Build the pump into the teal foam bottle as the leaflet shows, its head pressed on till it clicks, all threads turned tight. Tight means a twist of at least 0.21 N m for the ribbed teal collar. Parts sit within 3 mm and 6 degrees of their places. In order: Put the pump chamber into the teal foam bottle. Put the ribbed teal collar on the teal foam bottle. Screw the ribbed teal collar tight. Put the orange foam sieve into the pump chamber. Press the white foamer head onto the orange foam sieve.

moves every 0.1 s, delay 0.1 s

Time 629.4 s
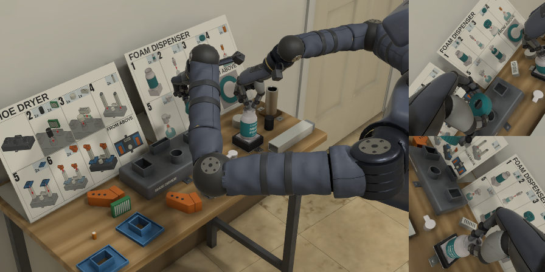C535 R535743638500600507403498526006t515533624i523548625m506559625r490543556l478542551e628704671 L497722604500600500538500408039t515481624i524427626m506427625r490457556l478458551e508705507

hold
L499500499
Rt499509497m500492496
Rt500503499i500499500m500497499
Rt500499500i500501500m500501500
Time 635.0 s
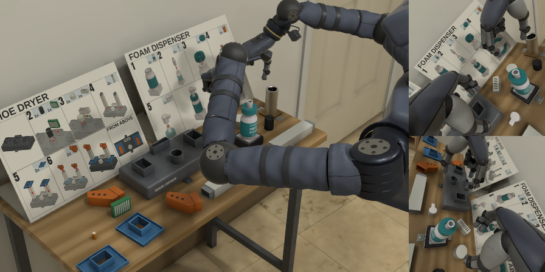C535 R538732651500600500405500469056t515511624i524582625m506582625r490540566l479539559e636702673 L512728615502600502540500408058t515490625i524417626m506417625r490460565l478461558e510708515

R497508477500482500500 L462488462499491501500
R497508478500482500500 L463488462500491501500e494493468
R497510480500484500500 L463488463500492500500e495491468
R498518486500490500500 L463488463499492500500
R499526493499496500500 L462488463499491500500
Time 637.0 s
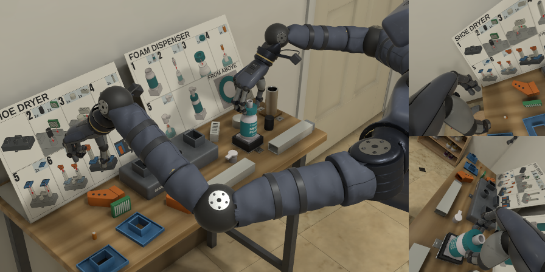C535 R536747639500600500420500440040t515520624i523574625m506574625r490541558l479539553e631709671 L434729537500600500590500456058t515490625i524417626m506417625r490460566l479461559e510704473

L496547495500495500500
L499536498500496501500
Rr499501499l500501499 L500524500
L501511500500499500500
hold
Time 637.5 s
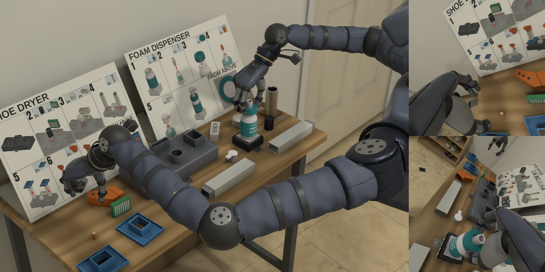C535 R536747639500600500420500440040t514520624i523573625m506575626r490541557l478541551e631709671 L432745536500600500592500461058t515490625i524417626m506417625r490460566l479461559e512710471

Rr500502499l500501500
L500500500
hold
Lt500502500i499496500m500505498
Lt499509501i496489501m499518489
Lt500516500i494482500m499536469
Lt500518498i494483497m500532461
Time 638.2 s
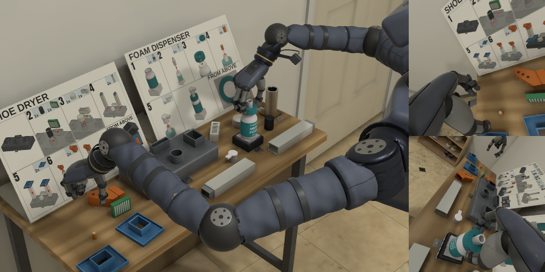C535 R536747639500600500420500440040t514520624i523573625m506575626r490543556l478542551e631709671 L433746536501600500592500461062t515496625i522408627m505431618r490460566l479461559e512710471

Lt501513497i495490497m501518464
Lt500507498
hold
Lt500501500m500500497
hold
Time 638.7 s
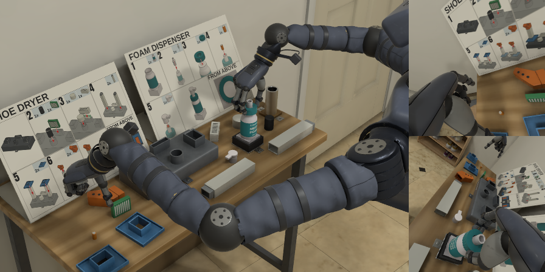C535 R536747639500600500420500440040t514520624i523573625m506575626r490543556l478542551e631709671 L433746536501600500592500461072t515512623i515395623m506457575r490460566l479461559e512710471

hold
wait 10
R500500500500507500500 L500506500t500488502i500513502
R500501500500517500500e509494503 L500513500t500483502i500519502
R501501500500529500500 L501521500t500485501
R501501500500539500500e508501501 L501527500t500490500i500512500
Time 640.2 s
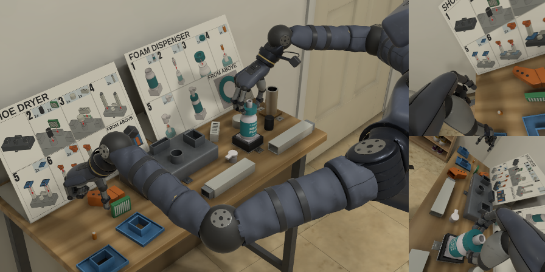C535 R536747639500600500405500468039t514520624i523573625m506575626r490543556l478542551e633708672 L433752536501600500592500461046t515496625i515413625m506457575r490460566l479461559e513712471

R501501500500544500500 L500530500t500490500i500512500
R500501500500546500500t503518497i500492499m499490497 L500531500t500487500i500512500
R500501500500548500500 L500529500i500512500
R500501500500550500500 L500522500t500491500i500512500
R499501500500552499500 L500515500500500501500t500491500i500505500
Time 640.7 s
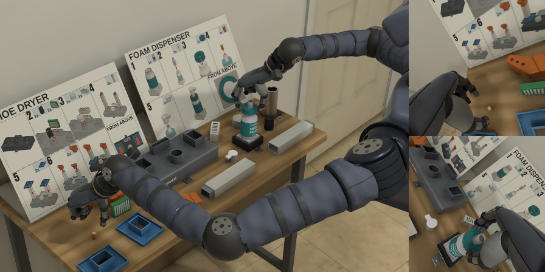C535 R536747639499600500411499545039t515520624i524573625m506575625r490543556l478542551e627711670 L433766536501600500592499462023t515482625i516430626m506457574r490460566l479461559e514718471

R499501500500554499500e453505483 Lt500490500i500505500
R500501500500554499500e453500481 Lt500497499i500506499
R500502499500553499500e455485482 L500499500t500498500i500502500
R500502499500553499500e456462483 Lt500496499i500504499
R501501500500554498500e458445481 Lt501489498i501508498m500500497r500500498l500500498
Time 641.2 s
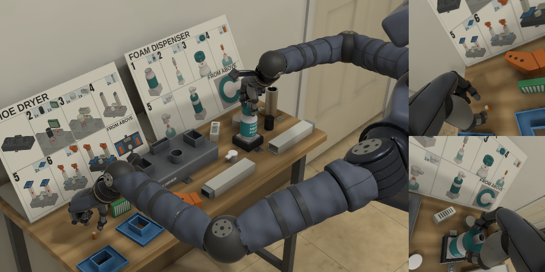C535 R536747638499600499490500599039t515520624i524573625m506574625r490543556l478542551e604704661 L433768536500600500592500461012t515474624i516436625m506457574r490460566l479461559e514719471

R501501500500554499500e464447478 Lt499498500i499499500m500499500r500501500l500500501e500500500
R501501500500554499500e470460476 Lt499502501m500500501r500500501l500500501e500501500
R501501500500547500500e477476479 Lr500500501l500500501
R501501500500531500500e487489487
R501501500499518500500e493495493
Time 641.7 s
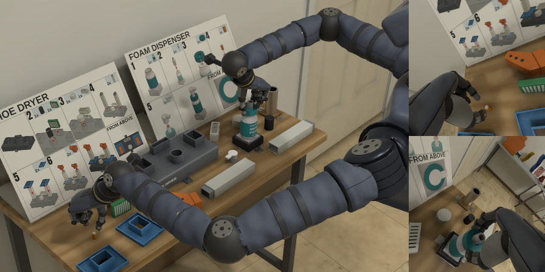C535 R536747639500600501569500572039t515520625i524573625m506574625r490543556l478542551e590686651 L433768536500600500592500461011t515472625i515436625m506457575r490460566l479461560e514719471

R501501500499513500500
R500501500500513500500e497498496
R500501500500513500500e496496495
R500501499499512499500e495487492
R501502498499511499500t500518496i498492498m500491498e491470484
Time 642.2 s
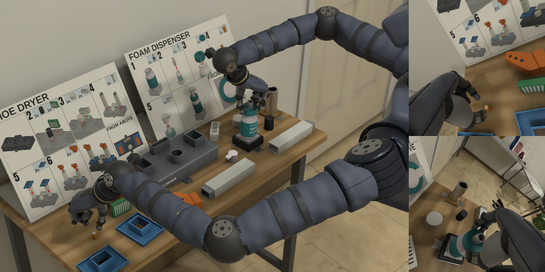C535 R536747638500600500585500553039t515520625i524573625m506574625r490543556l478542551e587682647 L433768536500600500592500461011t515472625i515436625m506457575r490460566l479461560e514719471

R501502499500513500500e489457475
R501501500500517500500e487459468
R500501501499518500500t501513498i499495499m500494498e488470469
R500501501499511500500t501504500i500499500m500498500
R500501500500504500500t501499500i500501500m500501500e497496493
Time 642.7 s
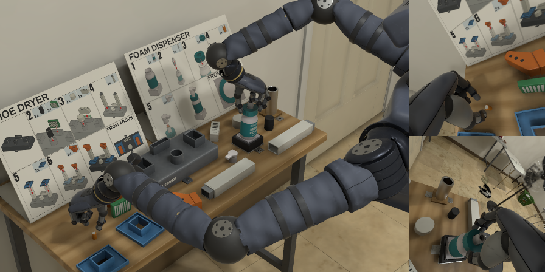C535 R536747639500600500596500529040t514519624i524574625m506575625r490543556l478542551e582665634 L433768535500600500592500461011t515472625i515436625m506457575r490460566l479461560e514719471

R501501500t501498500i500502500m500502500e499499497
R501500500500498500500t501497500i500503500m500503500
R500500500500492500500t501496500i500504500m500504500
R500499500500482500500t500494500i500505500m500505500r500500503l500500503e505500508
R501499499500467500500t500496500i500504500m500503500r500499504l501498505e512503519
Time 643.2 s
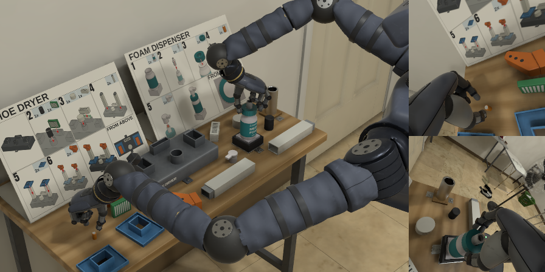C535 R536747639500600500591500540051t515514625i524578625m506580626r490543556l478542551e583665635 L433768536500600500592500461011t515472625i515436625m506457575r490460566l479461560e514719471

R501500500500455500500t500498500r500497507l501497506e517504525
R500499501500451500500r500498504l500499503
R499499500500451500500t500501500r500500503l500500502
R500499499500450500500r500500502l500500502e523491519
R501500499500450500500r500500502l501499503e528499526
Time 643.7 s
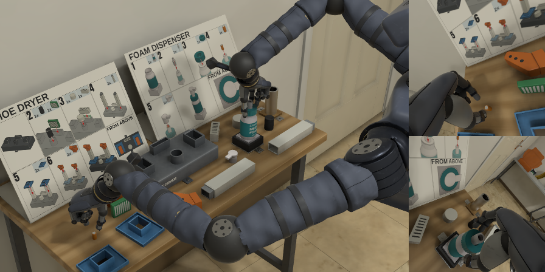C535 R536747638500600500525500597054t515512625i524581625m506581626r490541563l478540558e593662646 L433768536500600500592500461011t515472625i515436625m506457575r490460566l479461560e514719471

R500500501500451501500r500500502
R500500501500451501500r500500502
R501500500500450500500r500499501e540508530
R501500500500450500500
R500500501500450500500e544517528
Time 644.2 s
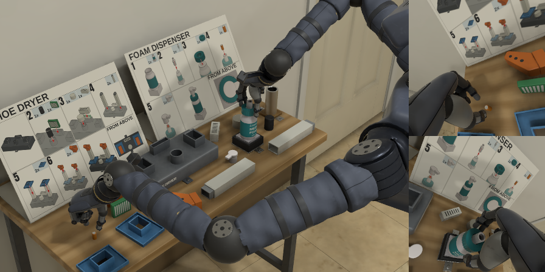C535 R536747638501600500436500577054t515512625i524581625m506581626r490540566l479539560e613665661 L433768536500600500592500461011t515472625i515436625m506457575r490460566l479461560e514719471

R500500501500451501500
R501501501499455501500
R501501501499459500500
R500500502500463500500
R499500502500468500500
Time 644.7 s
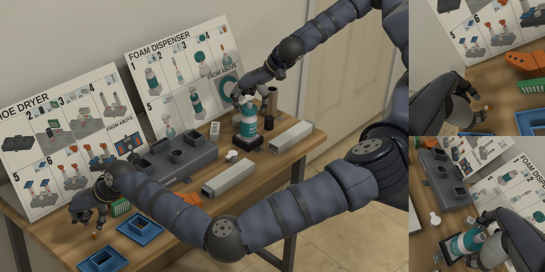C535 R536747638500600501400500499054t515512625i524581625m506581626r490540566l479539560e629670669 L433768536500600500592500461011t515472625i515436625m506457575r490460566l479461560e514719471

R499500502499471500500
R499500501499471500500
R500500501500469501500
R500500500500468501500
R500500500500467500500
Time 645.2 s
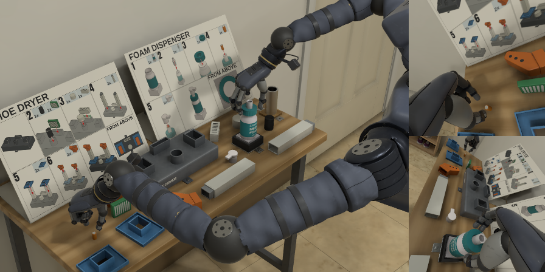C535 R536747639500600500413500451054t515512625i524581625m506581626r490540566l479539560e630678671 L433768536500600500592500461011t515472625i515436625m506457575r490460566l479461560e514719471

R500500500500462500500
R500501500500455500500
R500501500500451500500e466516491
R500500500500450500500
R500500500500450500500e454505481
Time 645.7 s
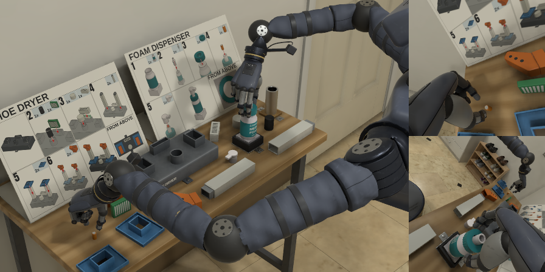C535 R536747639499600499487499401054t515512625i524581625m506581626r490540566l479539560e616689668 L433768536500600500592500461011t515472625i515436625m506457575r490460566l479461560e514718471

R500501499501450500500
R499499500501449500500
R500500500501451499500e457500472
R500500500502461499500
R500500501502473500500t500503500i500497500m500496500
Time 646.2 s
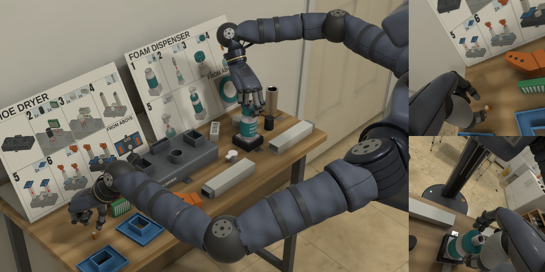C535 R536747638500600499560499420054t515512625i524581625m506581626r490540566l479539560e595690655 L432768536500600500592500461011t515472625i515436625m506457575r490460566l479461560e514719471

R500500501502485500500t500512500i500488500m500488500
R500500501501494500500i500488500m500488500
Rt500503499i500499500m500499499
Rt501509498i499500499m500499498r500500499l500500498
Rt501517497i499496499m500495498r500500497
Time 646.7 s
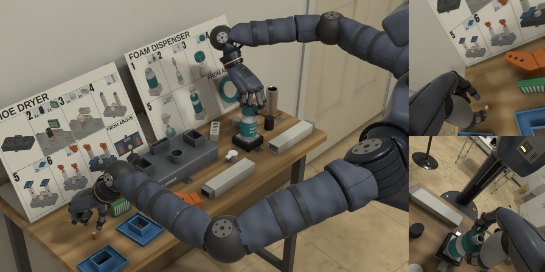C535 R536747639500600499571500429042t515518624i524575625m506575625r490540566l479539559e592690653 L433768536500600500592500461011t515472625i515436625m506457575r490460566l479461560e514719471

Rt501518497i499492499m500491498l501500497
Rt501516497r500500497 L500501500
R501500500500507500500t501518496i499489498m500488497r500500497l501501497 L501507500
R501501500500516500500r500500497 L501515500500499500500
R501501500500530500500m500489497r500500497l500500498e519499516 L501518500
